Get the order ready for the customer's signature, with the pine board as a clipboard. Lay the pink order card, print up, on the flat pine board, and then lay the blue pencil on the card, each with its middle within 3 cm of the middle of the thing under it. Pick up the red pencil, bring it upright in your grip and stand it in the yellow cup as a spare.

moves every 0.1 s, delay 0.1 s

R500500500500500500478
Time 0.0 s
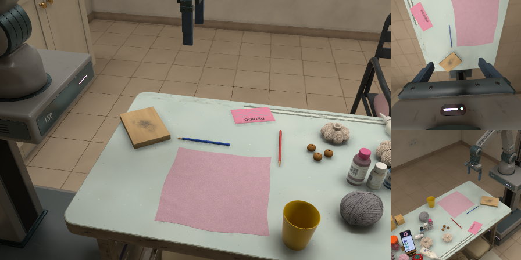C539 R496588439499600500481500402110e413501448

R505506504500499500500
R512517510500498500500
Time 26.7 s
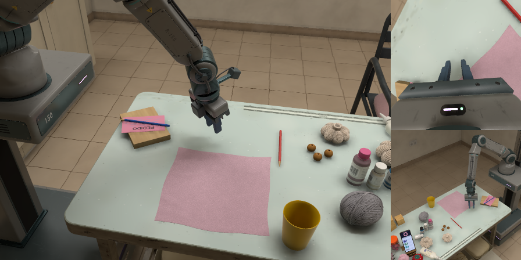C539 R512661447517596524561509422025e447537414

R542500488503481494500
R542501488504482495500
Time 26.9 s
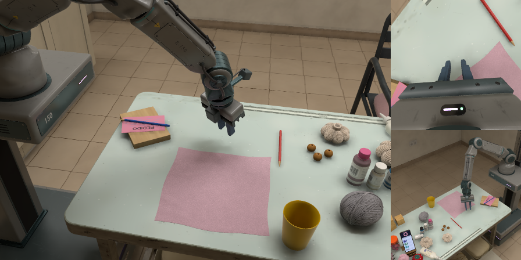C539 R520661444517594528572508431025e449544408

R542501488504482495500
R541501488503481495500
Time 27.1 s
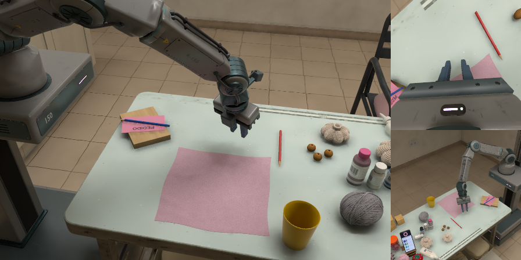C539 R529661442516593533580508441025e450553403

R541500488503481494500
R541501488503481494500
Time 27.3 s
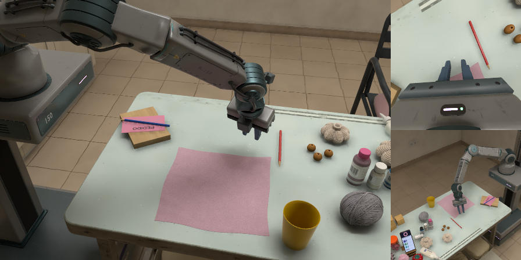C539 R537662440514592537588506453025e453562401

R540505487503482494500
R537509489502483495500
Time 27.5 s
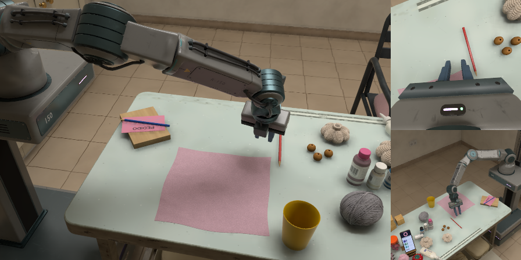C539 R545662437512590542594504465025e457572402

R526514492502487496500
R515516495501492497500
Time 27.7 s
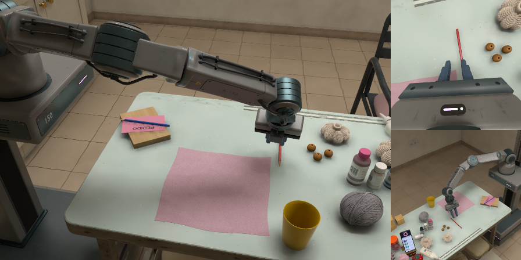C539 R552664435509589545597502476025e462583407

R506512497
R503505499500499499500
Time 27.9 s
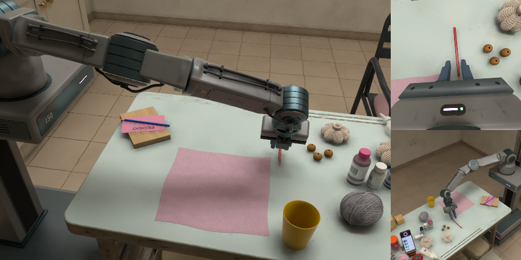C539 R555668435509588546598500481025e465591413

hold
hold
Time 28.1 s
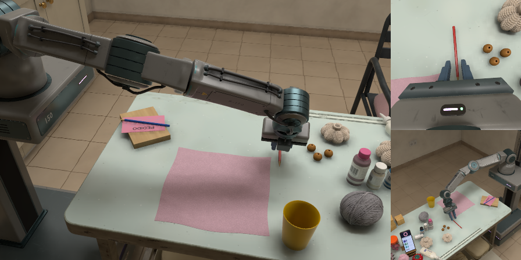C539 R555668435509588546598500482025e465592414

hold
hold
hold
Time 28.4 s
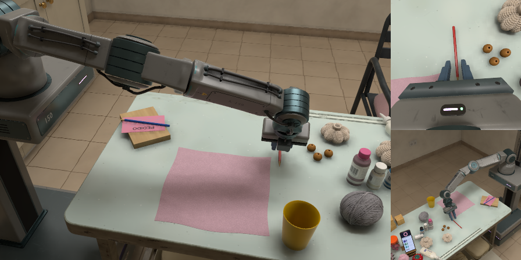C539 R555668435509588546598500481025e465592413

R500501500500500500495
R500502500
R500503499
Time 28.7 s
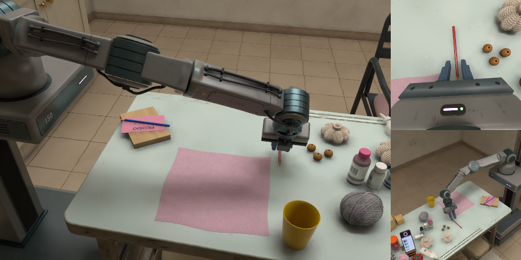C539 R555668435509588546598500481020e465592413

R500504499
R500505500
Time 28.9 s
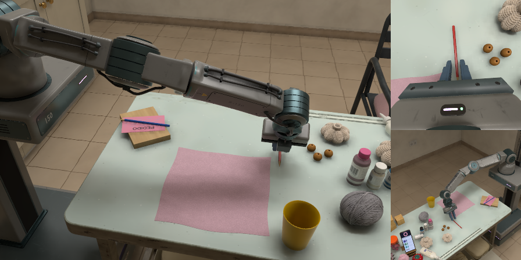C539 R555669435509588546598500481020e465593414

R500506500
R500506500
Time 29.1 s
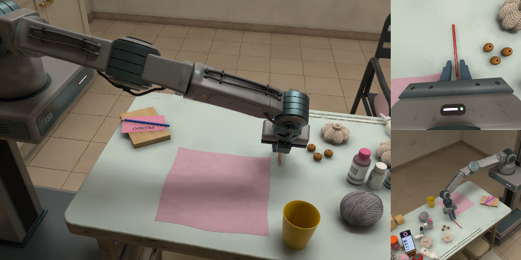C539 R555670434509588546598500481020e465593414

R500506500
R500506500
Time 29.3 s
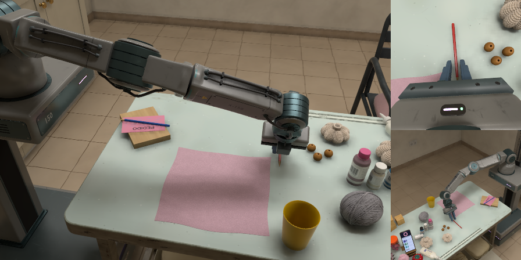C539 R555671434509588546598500481020e466595414

R500505500
R500504500
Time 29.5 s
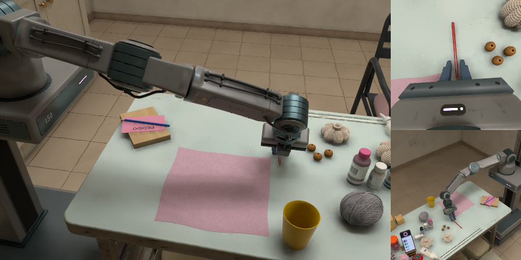C539 R555673434509588546598500481020e466596415

R500500500
hold
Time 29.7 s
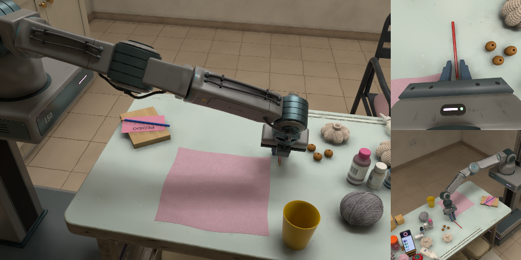C539 R555673434509588546598500481020e466596415

hold
hold
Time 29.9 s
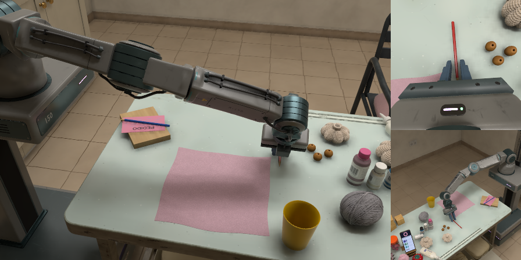C539 R555673434509588546598500481020e466595415

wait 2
R500499500
R500499500500500500480
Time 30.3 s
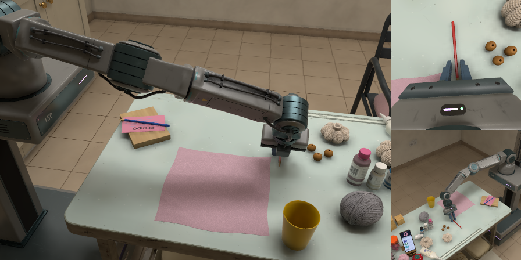C539 R555673434509588546598500481020e466595415

hold
R500499500
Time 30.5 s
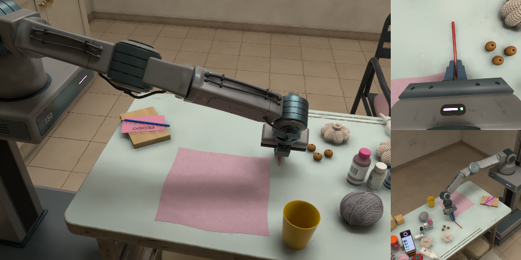C539 R555672434509588546598500481006e466595415

hold
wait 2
R500489499497500500500
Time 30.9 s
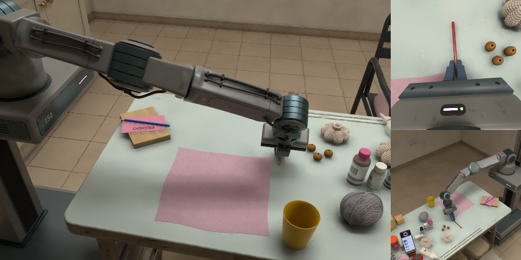C539 R555672434509588546598500481006e466595415

R499477498494499500500
R499467494488499501500
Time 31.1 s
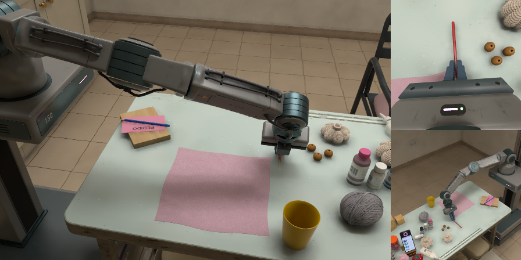C539 R555670434509589544598499481006e466594414

R498466489483498502500
R499466484480497502500
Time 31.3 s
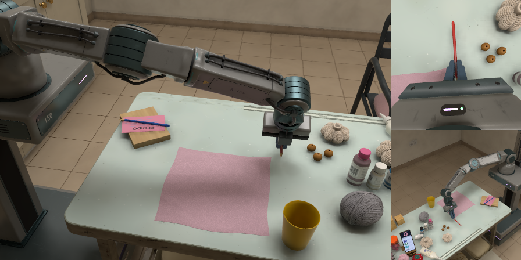C539 R555663433508593536598498482006e465587414

R498467480479497502500
R498469475479497502500
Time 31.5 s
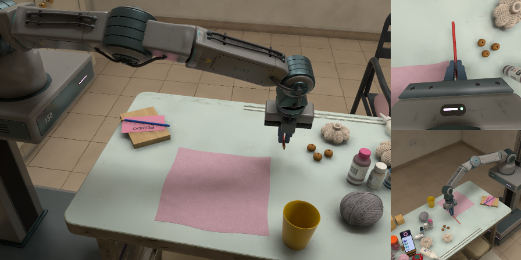C539 R555656429506597522599497485006e466579416

R498471471479497502500
R497473468479497502500
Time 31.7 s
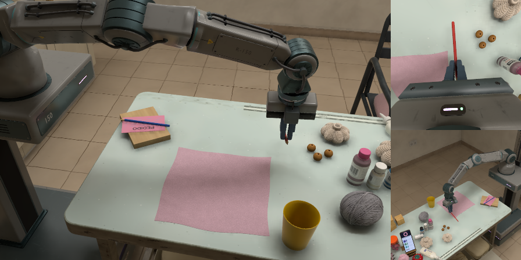C539 R554650424505600508599496488006e466572419

R497474467479498501500
R497475467479498501500
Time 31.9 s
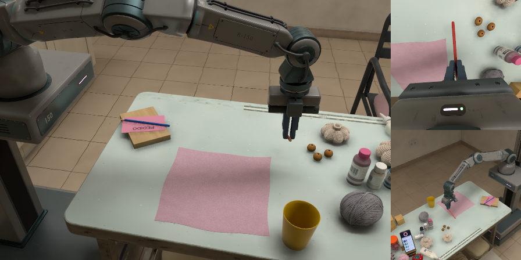C539 R554645417504600494599495490006e466568421

R497475466479497501500
R498475466479497502500
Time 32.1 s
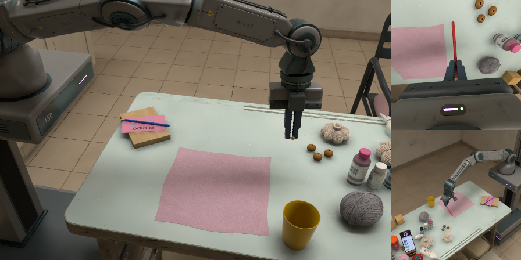C539 R553638409504597476600494493006e465562424

R498474466479498502500
R498475466479498502500
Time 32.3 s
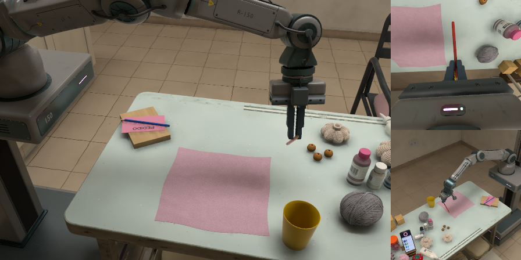C539 R553634403504594465600495495006e465560425

R497475464479497501500e499490505
R497478463479497501500e499493503
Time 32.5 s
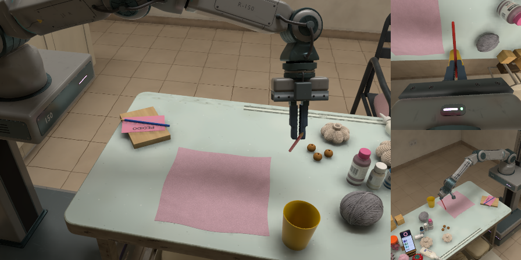C539 R553629396503588452600495498006e465559428

R497482461479498501500e500497503
R498487461479498502500e502502504
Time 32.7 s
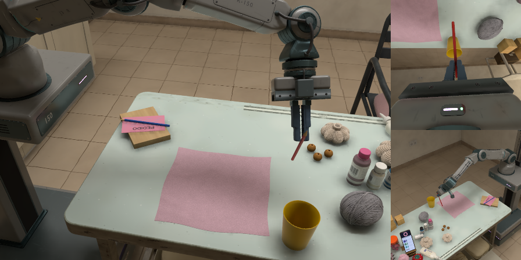C539 R552625389504580440600495500006e464557428

R497492460479497502500
R497497460479497502500
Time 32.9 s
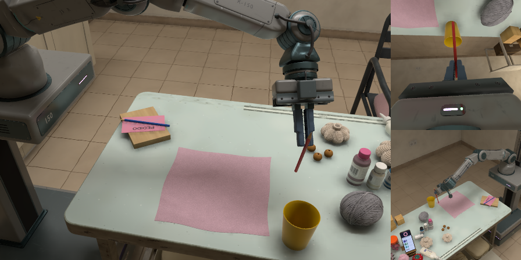C539 R552622381504570429600497502006e465557429

R498501462480497501500
R499503469483498501500
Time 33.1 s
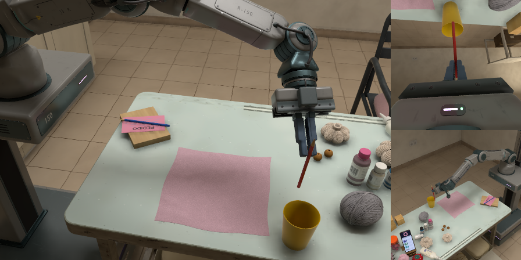C539 R551622372505559420600498505006e465558429

R499504477488499501500
R499502488493499500500
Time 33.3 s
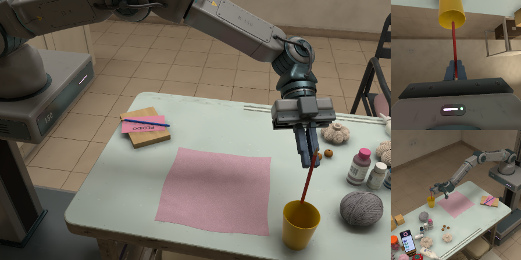C539 R551623366506550414600500507006e466561429

hold
hold
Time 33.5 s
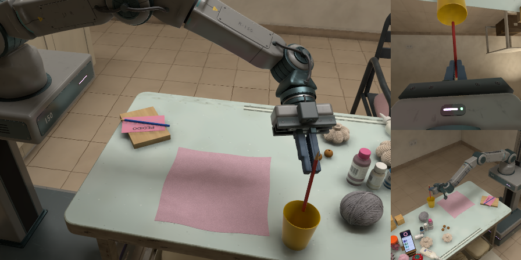C539 R551623364507547412600500507006e467562430

R500500500
hold
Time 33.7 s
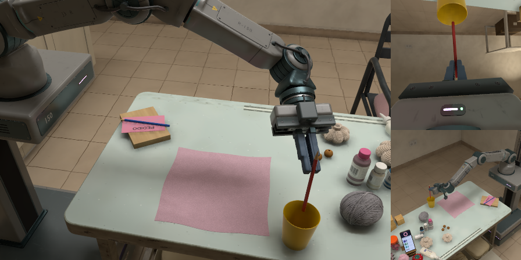C539 R551623365507547412600500507006e467562430

R500507498502500500500
R500519497504500501500
R500532494506501501500
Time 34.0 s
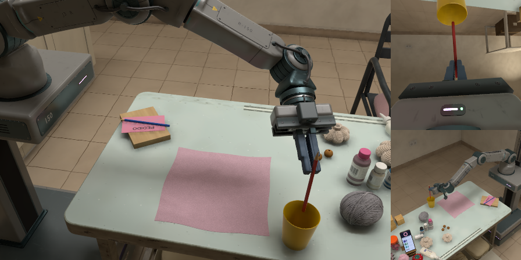C539 R551624364507547412600500507006e467563429

R500539493507501501500
R500538493508500500500
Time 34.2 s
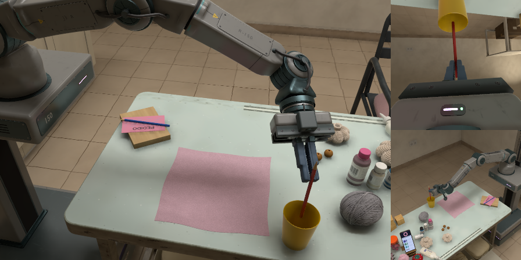C539 R551630363506551414600500507006e468566428

R501534494507500500500
R501523496505500500500
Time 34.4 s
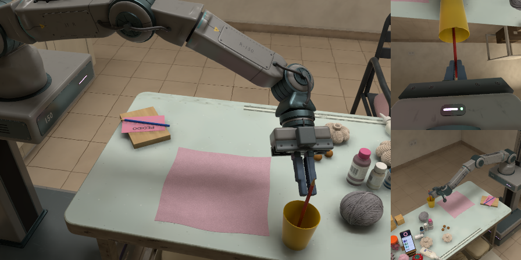C539 R551638362505555417600500506006e468571426

R500512498
hold
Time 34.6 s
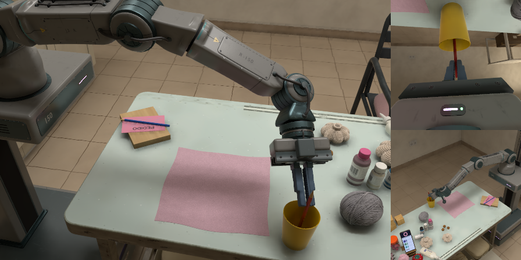C539 R551644361505559419600500506006e469576425

hold
hold
